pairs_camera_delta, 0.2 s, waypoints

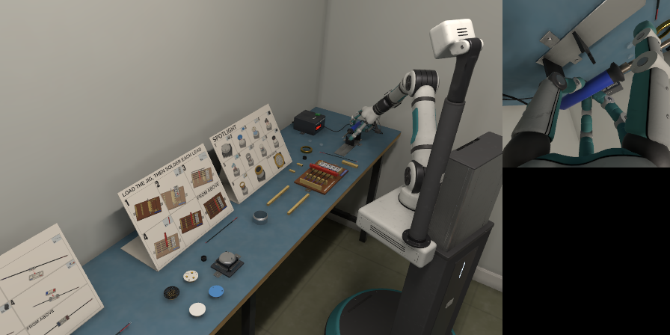R 526 -209 2221, -53 44 73, -62 -79 3, 19, tips 0 -17 146, 96 -31 142, 9 15 146, -10 15 146, -92 -30 144. Base. Camera 1105, 1 -84 -53

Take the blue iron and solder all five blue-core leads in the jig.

position x=-11 y=+0 z=-37 rotation rx=-2.1 ry=+5.4 rz=-6.7 grip=-15 thumb thumb_x=+0 thumb_y=+23 thumb_z=-15 index index_x=-3 index_y=+1 index_z=+2 middle middle_x=-8 middle_y=-18 middle_z=-11 ring ring_x=+8 ring_y=-17 ring_z=-11 little little_x=+2 little_y=+1 little_z=+1 | base forward=+0 left=+0 turn_left=+0.0
